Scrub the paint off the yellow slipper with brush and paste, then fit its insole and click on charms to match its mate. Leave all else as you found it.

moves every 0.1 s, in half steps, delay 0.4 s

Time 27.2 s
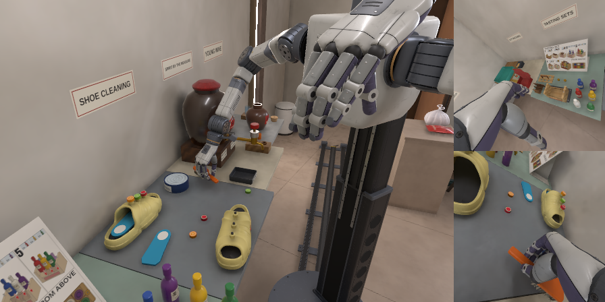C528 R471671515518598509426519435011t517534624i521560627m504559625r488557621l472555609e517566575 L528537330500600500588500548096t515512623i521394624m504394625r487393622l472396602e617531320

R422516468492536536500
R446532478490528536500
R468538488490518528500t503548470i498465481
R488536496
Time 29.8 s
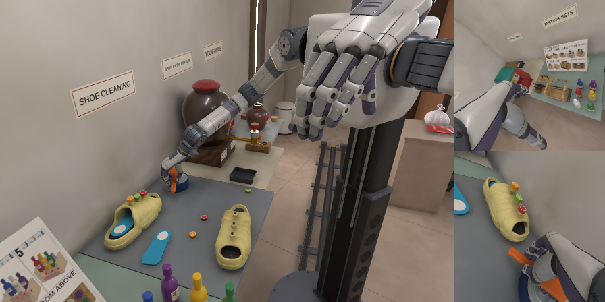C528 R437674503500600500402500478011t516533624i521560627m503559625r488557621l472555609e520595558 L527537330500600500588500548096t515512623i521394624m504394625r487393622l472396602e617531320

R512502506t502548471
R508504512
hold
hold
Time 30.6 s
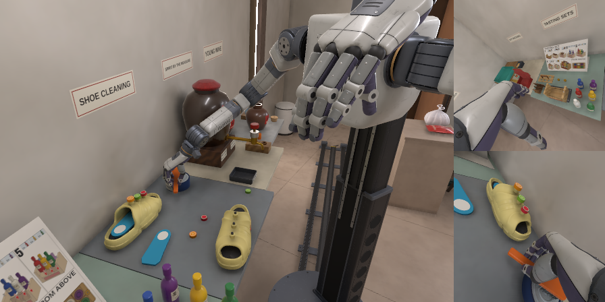C528 R440674502499600500402500478011t516533624i521560626m503559625r488557621l472555609e522596558 L528537330500600500588500548096t515512623i521394624m504394625r487393622l472396602e617531320

R500502500
hold
hold
hold
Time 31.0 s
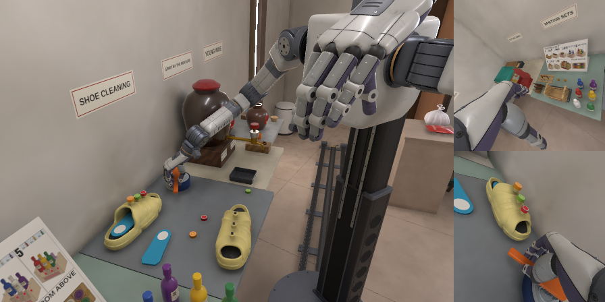C528 R440674502499600500402500478011t516533624i521560626m503559625r488557621l472555609e522596558 L528537330500600500588500548096t515512623i521394624m504394625r487393622l472396602e617531320

hold
Rt501548471
hold
hold
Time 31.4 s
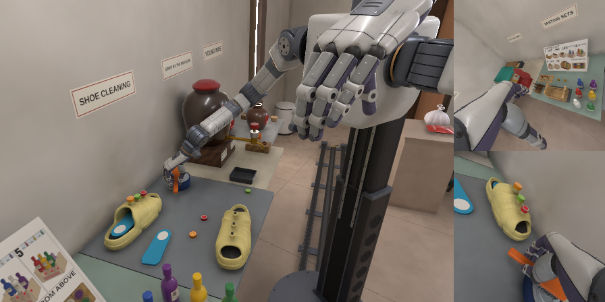C528 R440674502500600500402500478011t516533624i521560626m503559625r488557621l472555609e522596558 L528537330500600500588500548096t515512623i521394624m504394625r487393622l472396602e617531320

hold
hold
hold
hold
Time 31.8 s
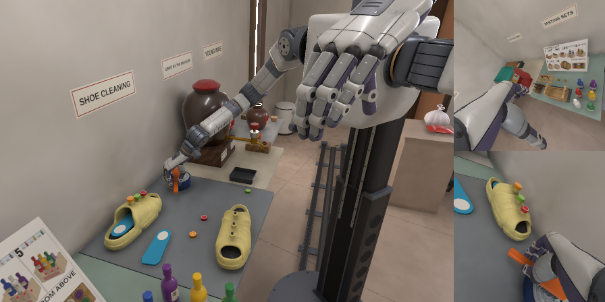C528 R440674502500600500402500478011t515533624i521559626m503559625r488557621l472555609e522596558 L528537330500600500588500548096t515512623i521394624m504394625r487393622l472396602e617531320

hold
hold
hold
hold
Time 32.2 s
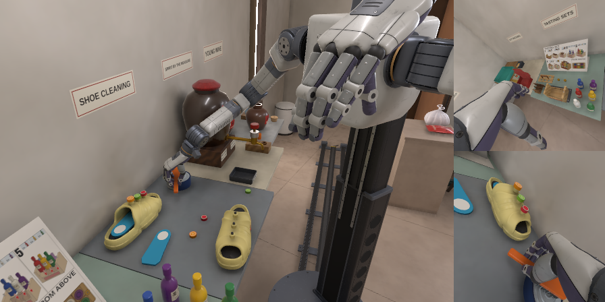C528 R440674502500600500402500478011t515533624i521559626m503559625r488558621l472555609e522596558 L528537330500600500588500548096t515512623i521394624m504394625r487393622l472396602e617531320

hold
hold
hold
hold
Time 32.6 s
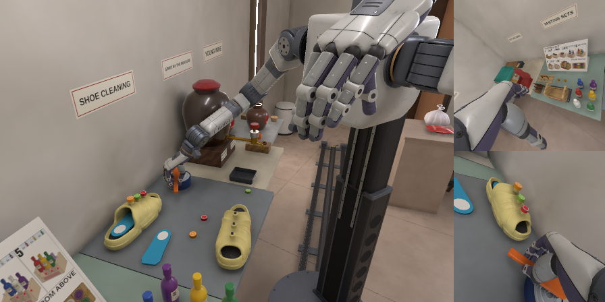C528 R440674502500600500402500478011t515533624i521559626m503559625r488558621l472555609e522596558 L527537330500600500588500548096t515512623i521394624m504394625r487393622l472396602e617531320

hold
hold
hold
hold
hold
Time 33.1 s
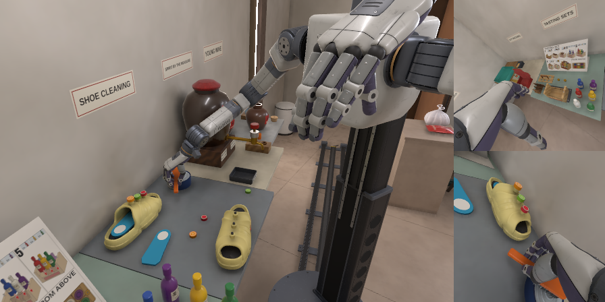C528 R440674502500600500402500478011t515533624i521559626m503559625r488558621l472555609e522595558 L528537330500600500588500548096t515512623i521394624m504394625r487393622l472396602e617531320

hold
Ri498465480
hold
hold
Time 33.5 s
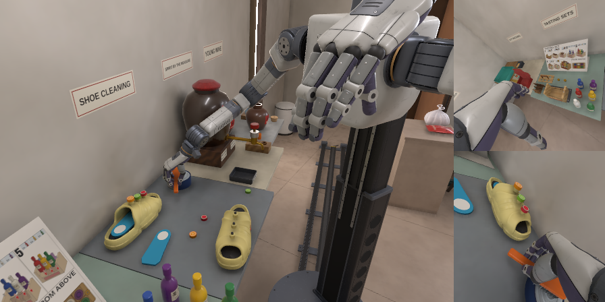C528 R440674502500600500402500478011t515533624i521559626m503559625r488558621l472555609e522595558 L527537330500600500588500548096t515512623i521394624m504394625r487393622l472396602e617531320

hold
hold
hold
hold
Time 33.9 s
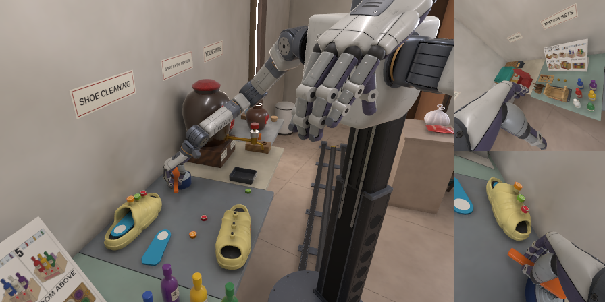C528 R440674502500600500402500478011t515533624i521559626m503559625r488558621l472555609e522595558 L527537330500600500588500548096t515512623i521394624m504394625r487393622l472396602e617531320

hold
hold
hold
hold
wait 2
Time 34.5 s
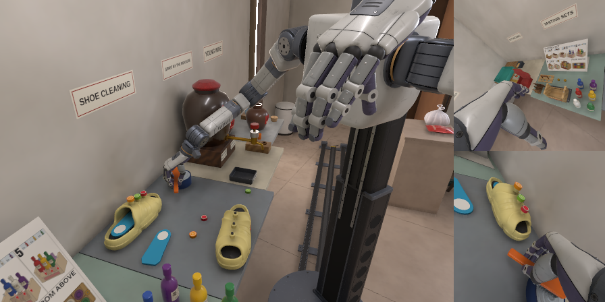C528 R440674502500600500402500478011t514533624i521559626m503559625r488558621l472555609e522595558 L527537330500600500588500548096t515512623i521394624m504394625r487393622l472396602e617531320

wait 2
R500498500 L498502504t500499500i500501500m500501500r500501500l500501500
R502480498 L496516522500504500500t500489501i500512501m500512500r500512500l500509505
R504456496 L492532546500510500500t500488501i500514501r500512500l500508504
R514432488 L488552568500520498500t500486501i500513500m500512500r500512500
R528418478 L486568582500528498500t500487500i500512500m500512500r500512500l501511503
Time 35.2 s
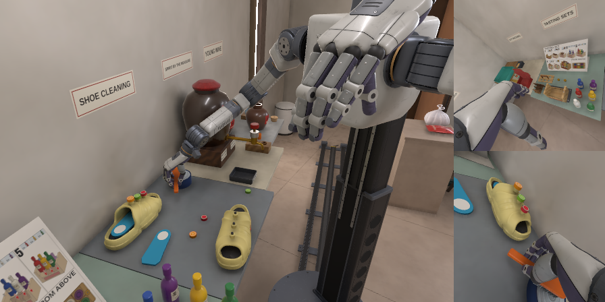C528 R440674502500600500402500478011t514533624i521559626m503559625r487558621l472555609e522595558 L527537330500600500588500548096t515512623i521394624m504394625r487393622l472396602e617531320

R552416460 L484582590500534498500t500488500i500512500m500512500r500512500l500513502
R570422446500500502500 L484588592500536498500t500488500i500512500m500512500r500512500l500512501
R586438432498500508500 L484590592500536498500t500489500i500512500m500512500r500512500l500508499
R596452426498500516500 L484592594500536498500t500490500i500512500m500512500r500512500l500508499e470520496
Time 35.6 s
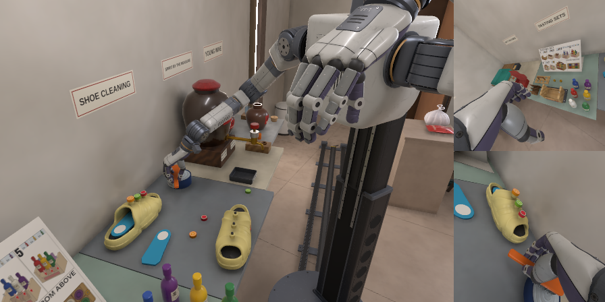C528 R441667501500600500402500478011t513533624i521559626m503559625r487559622l472555609e522592561 L526543337500600500590500543077t515499624i521409625m504406625r487406622l472406607e617533319

R602468422498500522500t505548471r501491496e566548478 L484590594500536498500t500491500i500512500m500512500r500512500l500510500
R604480422496500526500 L484590594500538498500t500491500i500512500m500512500r500512500l500511500
R604490420496498526500 L486592592500538498500t500490500i500506500m500512500r500512500l500512500
R604498420496498526500 L486592590500536498500t500489500i500506500m500506500r500506500l500505500
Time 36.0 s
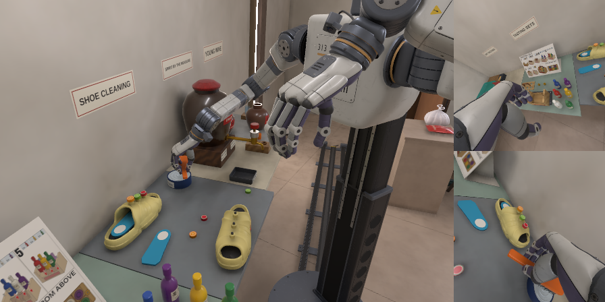C528 R455650489496600499403496478011t513533624i521559626m503559625r487559622l472555609e529593564 L522562358502600499598498517043t515483625i521426625m504424625r488423622l473422609e612538319

R606502418496500528500e602552442 L484592592498536498500t500498500i500501500m500501500r500505500l500505500
R604508420496500528500e602540442 L484590590498536498500t501488496i500510497m500504498r500502500
R604512422496500528500e598530440 L484592592498536498500t500497500i500502500m500503500
R602516422496498528500e592522440 L484592590498536500500t501485495i499507497m500504498
